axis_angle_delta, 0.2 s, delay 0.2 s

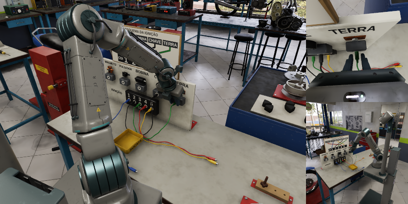R 570 -28 184, 44 -9 -89, -20 -98 0, 24. Base. Camera -230 -280 714, 77 35 -54, 41 -91 -1

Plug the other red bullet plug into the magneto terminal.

position: -1.8 -0.1 2.3; rotation: -0.04 -0.02 -1.00 1.5
base: 0.0 0.0 0.0
